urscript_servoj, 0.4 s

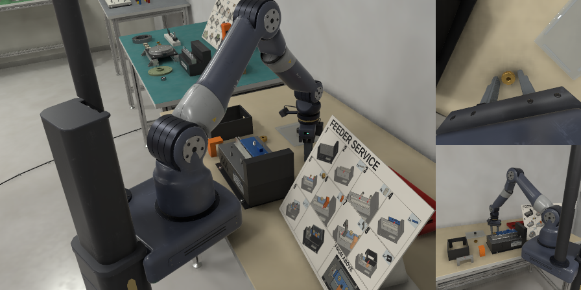R joints -2 58 78 0 44 -120, 564 21 867, 0 0 -100, 85 53 0, 41. Torso joints 582. Base. Camera -449 -792 1629, 54 69 -48, 75 -66 -10
servoj([-0.0413, 1.0121, 1.3671, 0.0007, 0.7616, -2.0937])
rq_move(160)
set_torso([0.582])
set_base([0.000, 0.000, 0.0000])

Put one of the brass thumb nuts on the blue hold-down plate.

servoj([-0.0411, 1.0151, 1.3649, 0.0001, 0.7622, -2.1019])
rq_move(253)
set_base([0.000, 0.000, 0.0002])
